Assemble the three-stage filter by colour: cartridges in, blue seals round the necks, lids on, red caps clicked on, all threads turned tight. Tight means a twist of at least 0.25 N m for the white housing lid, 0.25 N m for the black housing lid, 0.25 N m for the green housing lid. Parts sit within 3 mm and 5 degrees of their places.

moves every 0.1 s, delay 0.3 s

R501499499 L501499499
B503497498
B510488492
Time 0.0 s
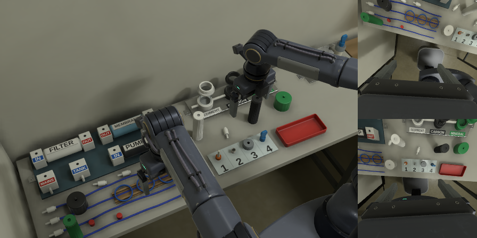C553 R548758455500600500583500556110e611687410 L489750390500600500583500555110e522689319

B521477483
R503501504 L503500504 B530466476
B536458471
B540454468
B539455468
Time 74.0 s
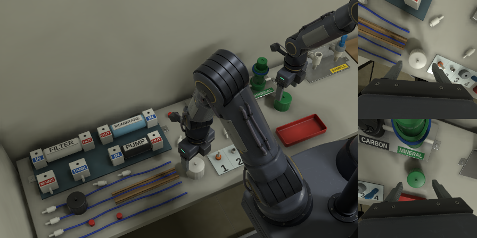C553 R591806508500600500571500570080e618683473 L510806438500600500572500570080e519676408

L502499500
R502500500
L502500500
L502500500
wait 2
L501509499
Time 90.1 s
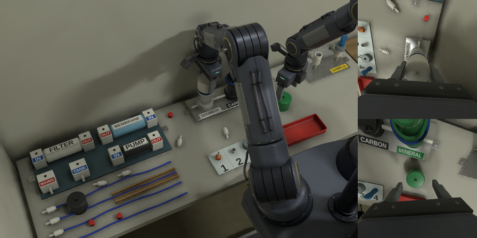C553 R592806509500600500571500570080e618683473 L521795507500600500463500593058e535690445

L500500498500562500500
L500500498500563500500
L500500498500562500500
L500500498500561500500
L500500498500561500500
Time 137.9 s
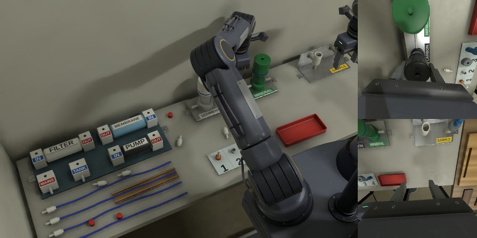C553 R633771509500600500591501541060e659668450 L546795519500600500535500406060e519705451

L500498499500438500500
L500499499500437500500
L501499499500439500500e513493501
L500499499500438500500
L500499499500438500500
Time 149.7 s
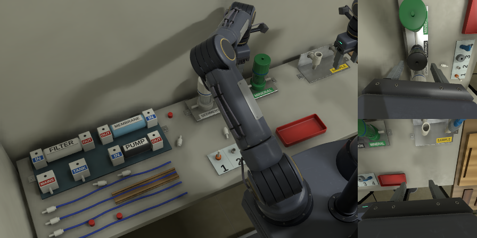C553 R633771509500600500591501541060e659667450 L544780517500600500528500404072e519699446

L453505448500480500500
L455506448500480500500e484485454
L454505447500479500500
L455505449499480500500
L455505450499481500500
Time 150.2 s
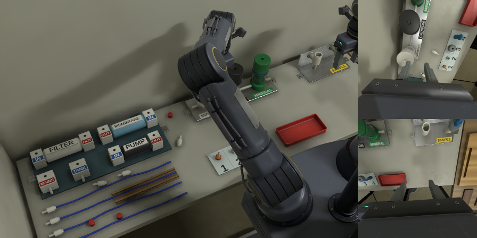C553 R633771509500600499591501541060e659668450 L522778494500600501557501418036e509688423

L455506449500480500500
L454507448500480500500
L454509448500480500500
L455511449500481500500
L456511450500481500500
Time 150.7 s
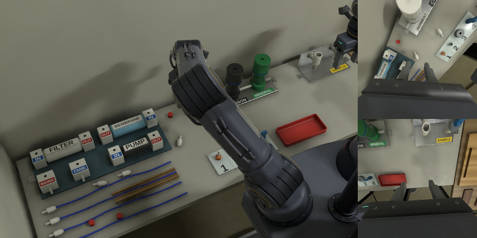C553 R633771509500600500591501541060e659668450 L499781468500600500582500443036e508681402

L456512450499480500500
L456512451499480500500
L456513451500481500500
L456513450500481501500
L456513450500481501500
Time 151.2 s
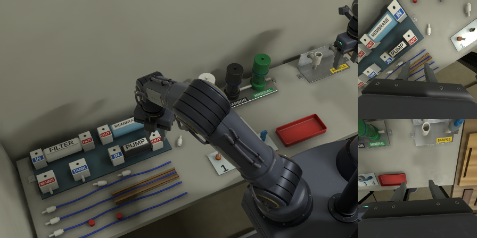C553 R633771509500600500591501541060e659668450 L473788440501600500598499478036e508680391

L456513449500480500500
L456513449500480500500e482514489
L456513449500480501500e480517489
L456513450500481501500e480519490
L458515452499482501500e478523491
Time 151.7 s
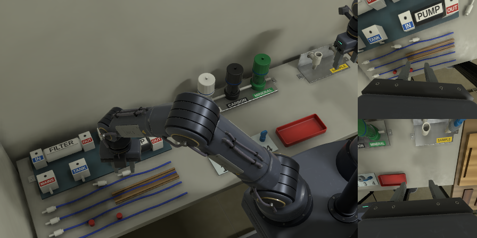C553 R633771509500600500591500541060e658668450 L450795415501600500599499513036e502685386

L462517456499483500500
L473521469500487500500
L485523482500493501500
L495517493500497501500
L499508498
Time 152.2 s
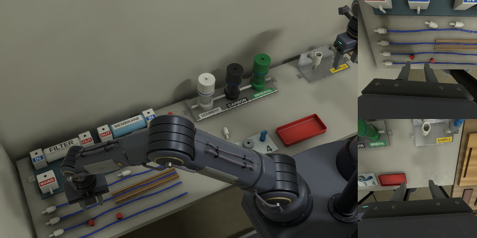C553 R632771509500600500591500541060e658668450 L431803395501600500592499539036e491696381

L501502499
hold
hold
hold
hold
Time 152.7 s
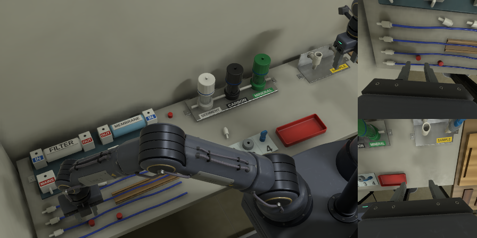C553 R632771509500600500591500541060e658668450 L430809393500600500591500541036e489700381

hold
L502499501
L503499501
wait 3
L502514500
L502529501
L503536501
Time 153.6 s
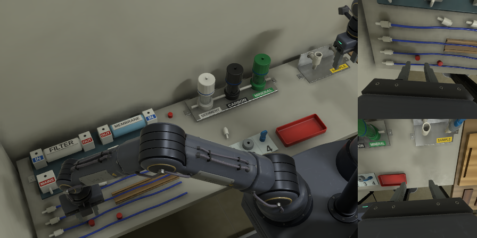C553 R632771509500600500591500541060e658668450 L430809393500600500591500541036e489699381

L502529501
L502517500
hold
L501499499
L501499499500500500464
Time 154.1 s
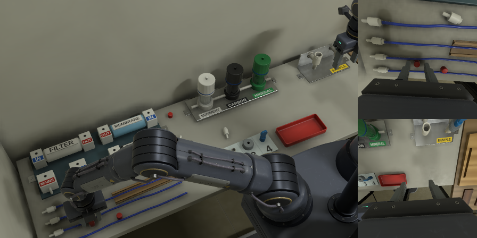C553 R632771509500600500591500541060e658668450 L431823394500600500591500541036e484707382

L501499500
hold
hold
hold
hold
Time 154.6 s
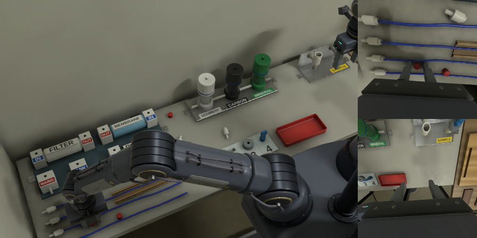C553 R632771509500600500591500541060e658668450 L431823394500600500591500541017e484707382

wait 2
L501485499
L501470499
L501453500
L503446502
L510445511
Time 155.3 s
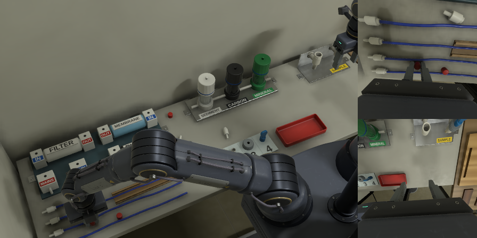C553 R632771509500600500591500541060e658668450 L431817394500600500591500541017e486704382

L519451523
L530467536
L537480544
L540487549
L540488549
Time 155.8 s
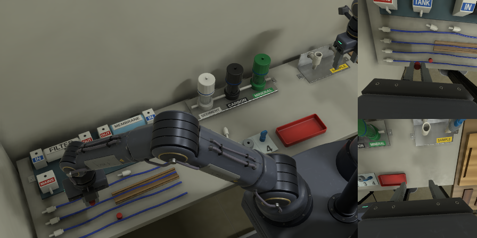C553 R632771509500600500591500541060e658668450 L440793405500600500591500541017e498688383

L540488549
L540487548
L540487550
L541487551
L541488550
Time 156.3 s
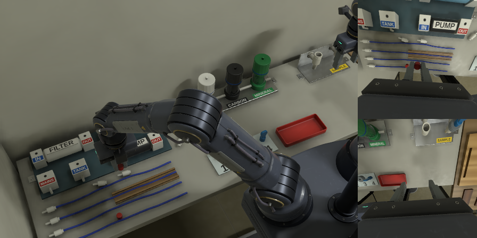C553 R633771509500600500591500541060e658668450 L458787427500600500591500541017e507681389

L540488549
L539489549e500501516
L540490550e498503519
L540492549
L541494550
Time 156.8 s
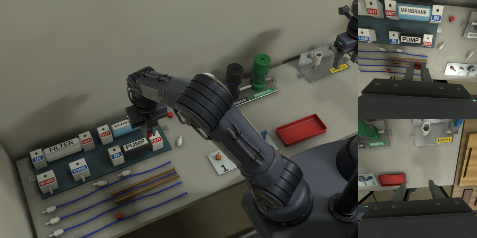C553 R633771509500600500591500541060e658667450 L478781453500600500591500541017e510679397

L540496550
L540496550
L540496550
L540497549
L539499548
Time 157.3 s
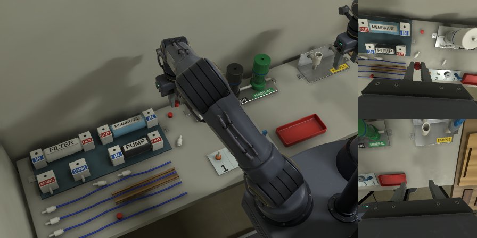C553 R633771509500600500591500541060e658667450 L499779479500600500591500541017e510682412

L536500544
L529500536
L521500525
L512500514
L506500507
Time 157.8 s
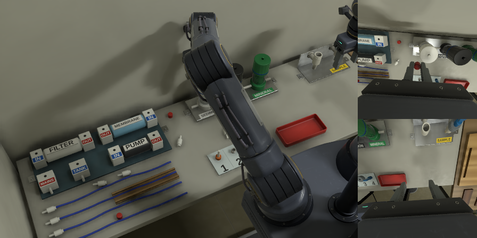C553 R633771509500600500591500541060e658667450 L519778504500600500591500541017e515688431

L502500502
L501499500
hold
hold
hold
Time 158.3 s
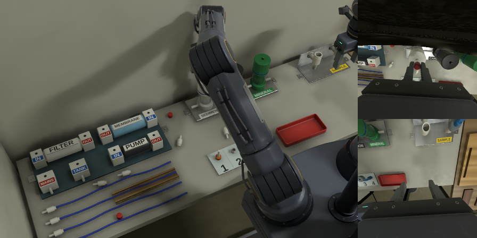C553 R633771509500600500591501541060e659667450 L521778507500600500591500541017e517690434

hold
L500500499
L499500498
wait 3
L499505499
L499510500
L499511500
L499507499
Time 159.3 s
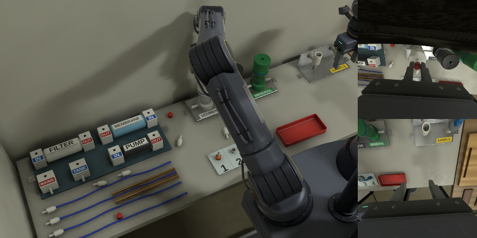C553 R633771509500600500591500541060e659667450 L521779507500600500591500541017e517690434

L500507498
L500508499
L500509499
L500512498
L500512498e496507504
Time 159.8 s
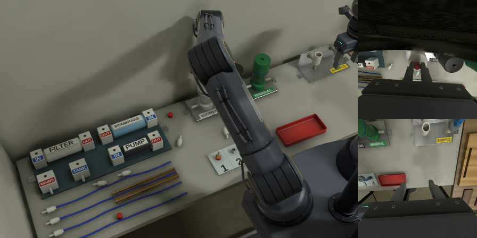C553 R633771509500600500591501541060e659667450 L520783507500600501591500541017e516691436

L500513497
L500514497
hold
hold
hold
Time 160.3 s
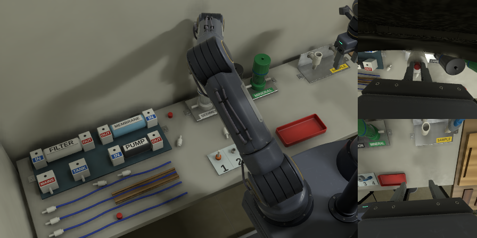C553 R633771508500600500591501541060e658667450 L521786507500600501591500541018e515693437

L500505497
L500501497499500500510
L500500497499500500509
hold
hold
hold
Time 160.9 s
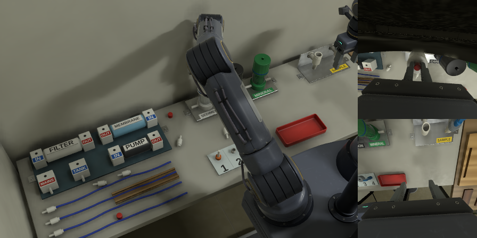C553 R633771509500600500591500541060e658668450 L521786507500600500591500541017e515693437

hold
L500497499
L500485499
L497473498500500500510
L482471492
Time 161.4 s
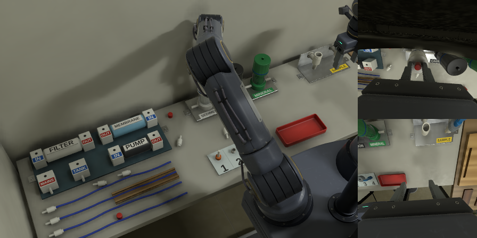C553 R633771509500600500591501541060e659668450 L520786507500600500591500541026e515693437

L464480486
L448495481
L443510478
L447528479
L456540483
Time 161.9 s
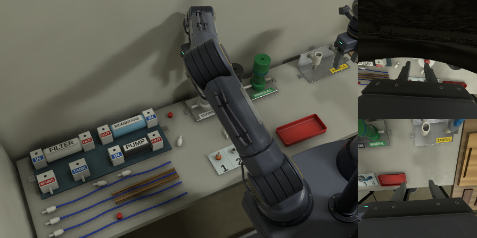C553 R633771509500600500591501541060e659668450 L508776503500600500591500541036e512690429

L475550491
L490555496e485525513
L500549498e488523513
L502536499
L501520499
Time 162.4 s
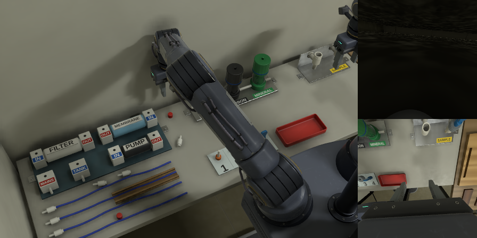C553 R633771509500600500591500541060e659668450 L489797496500600500591500541036e503699430

L500510499
hold
L501501500
hold
hold
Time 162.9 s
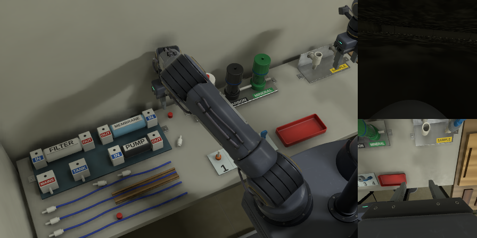C553 R633771509500600500591500541060e659667450 L489809496500600500591500541036e501704433

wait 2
L500514499
L500530499
L500536498
L500530499
L500516499
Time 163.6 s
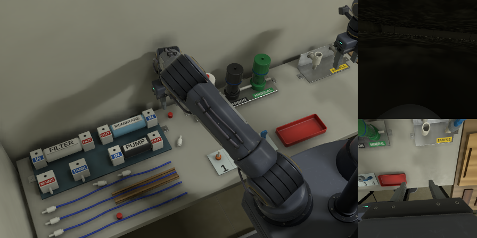C553 R633771509500600500591500541060e659667450 L489812496500600500591500541036e500707436

L500506499
hold
L501499499500500500464
hold
hold
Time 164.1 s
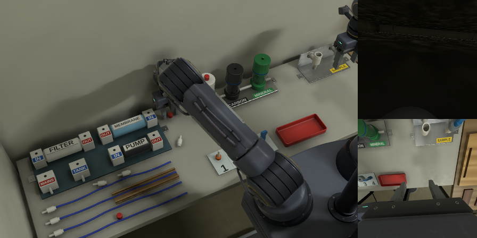C553 R633771509500600500591500541060e659667450 L489823496500600500591500541036e499712438

hold
hold
hold
hold
hold
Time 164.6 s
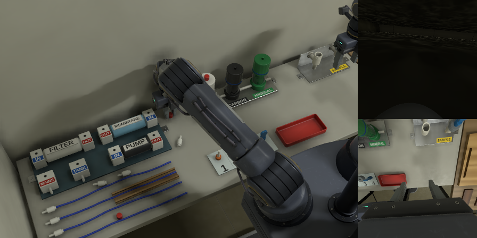C553 R633771509500600500591500541060e659667450 L489823496500600500591500541017e499712438

L500486499
L500471499
L501454500
L501444499
L500437499
L501434500500500500500
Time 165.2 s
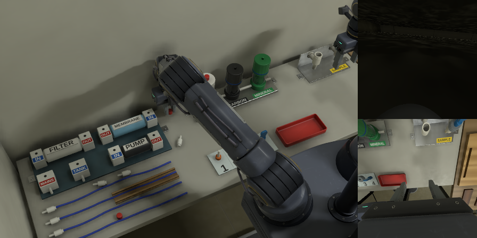C553 R633771509500600500591500541060e659667450 L489813496500600500591500541017e500706435

L505435501
L511442503e511482487
L529460511
L548479518
L559495523
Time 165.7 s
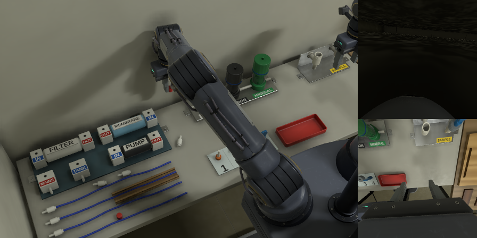C553 R633771509500600500591500541060e659668450 L491781497500600500591500541017e506692426

L561499524
L560501523
L561501523
L559503522
L554504520
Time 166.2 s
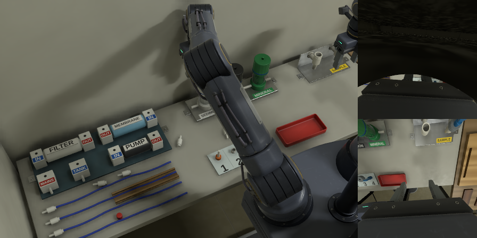C553 R633771509500600500591500541060e659668450 L519776508500600500591501541017e517690434

L543505516e516509520
L532504512
L518503507
L509501503
L503500500
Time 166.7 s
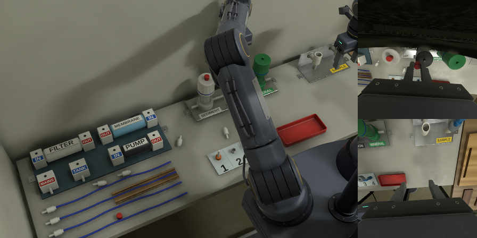C553 R633771509500600500591501541060e659668450 L544778518500600499591500541017e527693445

hold
L500500499
hold
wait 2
L500504500
L499509501
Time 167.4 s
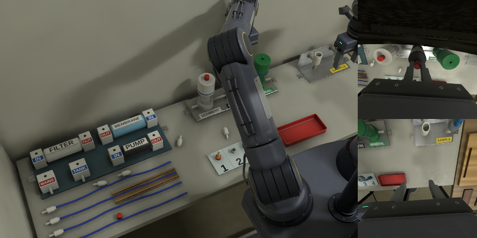C553 R633771509500600500591501541060e659668450 L546779518500600500591500541017e528694446

L499510500
L499508499
L500507499
L500508499
L500509499
L500512499
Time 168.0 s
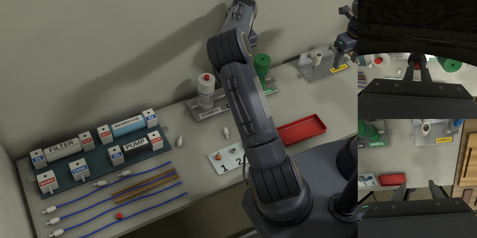C553 R633771509500600500591501541060e659668450 L546783519500600500591500541017e528696448

L500513499
L500513499
L500514499
hold
hold
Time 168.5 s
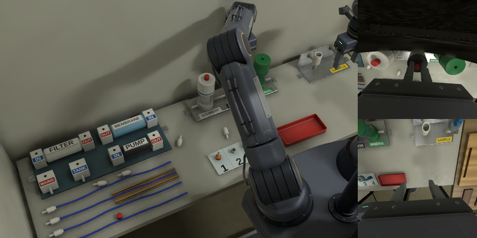C553 R633771508500600500591501541060e658667450 L546785519500600500591500541017e528697449

hold
L500505499
L500501499500500500510
L500500499500500500509
hold
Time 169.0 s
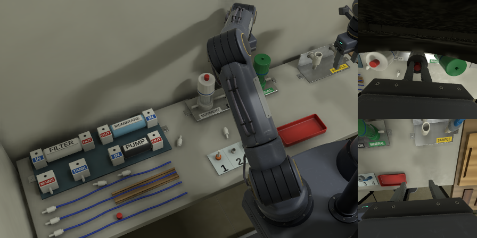C553 R633771509500600500591501541060e658668450 L546787519500600500591500541017e528697449

hold
L501499499
hold
L502497499
L500486499
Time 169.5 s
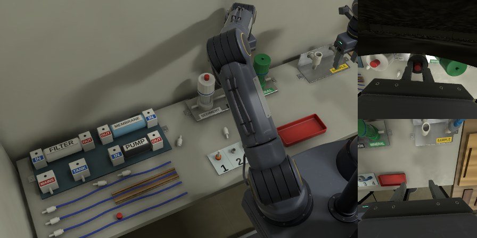C553 R633771509500600500591500541060e659668450 L545787519500600500591500542025e528697449

L498474496500500500510
L489469485500499500500
L479474471500498500500
L468487458500497500500
L463501451500496500500
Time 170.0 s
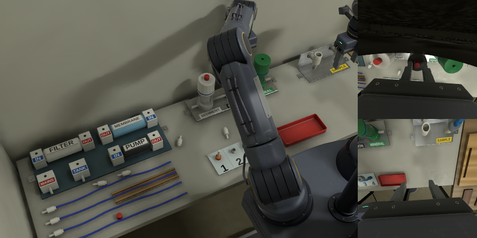C553 R633771509500600500591501541060e659668450 L545780518500600500591500541026e527693445

L461508449500496500500
L460509448500496500500e481487459
L461510449500496500500
L461511449499495500500
L461511449499496500500
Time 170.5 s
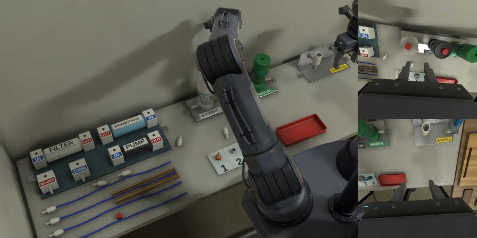C553 R633771509500600499591501541060e659668450 L526778494500600501588500547036e518683424

L462511450500496500500
L462511450500496500500
L462511450500496500500
L462512449500496500500
L462512449500496500500
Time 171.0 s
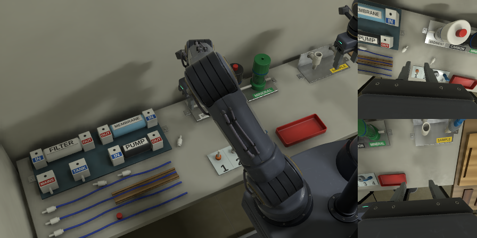C553 R633771509500600499591501541060e659668450 L506784468500600500584500554036e514678406

L462512449499496500500
L462511449499495501500
L463511450500496501500
L461512449500496500500
L461512449500496500500
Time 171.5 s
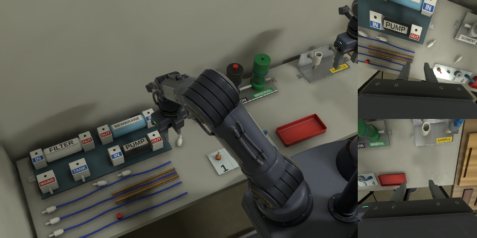C553 R633771509500600500591501541060e658668450 L486790443500600500580500560036e513677393

L461512449500495500500
L463511450500496501500
L463512451499496501500
L464515452499496500500
L468517457500496500500e479517489
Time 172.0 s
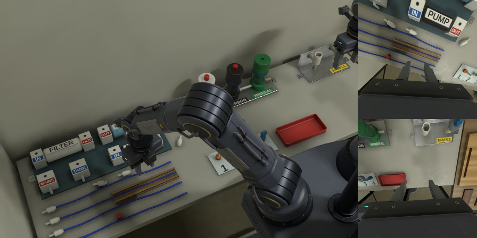C553 R633771509500600500591500541060e658668450 L467796420501600501575499566036e509679388

L477520469
L487521482500499501500
L496516494
L500509498
L501502499
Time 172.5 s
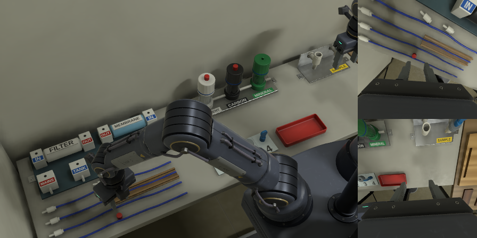C553 R632771508500600500591500541060e658668450 L451805399501600500572499570036e499687384

hold
hold
L501500500
hold
hold
hold
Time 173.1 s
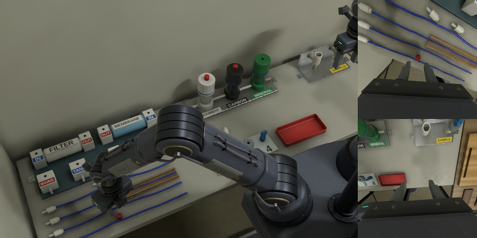C553 R632771509500600500591500541060e658668450 L451809398500600500572500570036e498689384

hold
L502498500
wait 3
L501515500
L502530501
L502537501
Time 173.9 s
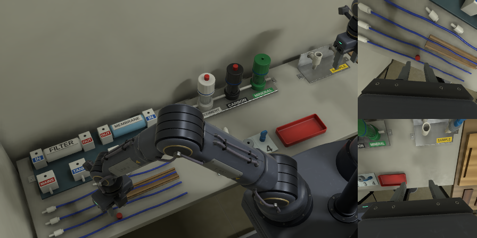C553 R632771509500600500591500541060e658668450 L451809399500600500572500570036e498689384

L501529500
L501517500
hold
L501499500
L501499499500500500464
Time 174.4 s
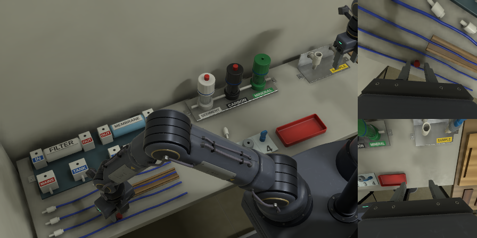C553 R632771509500600500591500541060e658668450 L451822399500600500572500570036e490697386

hold
hold
hold
hold
hold
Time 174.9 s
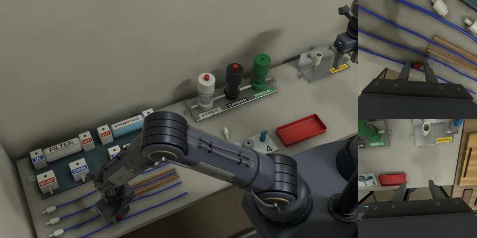C553 R632771509500600500591500541060e658668450 L451823399500600500572500570022e490697386

hold
hold
L501485500
L501469500
L501452500
L503444502
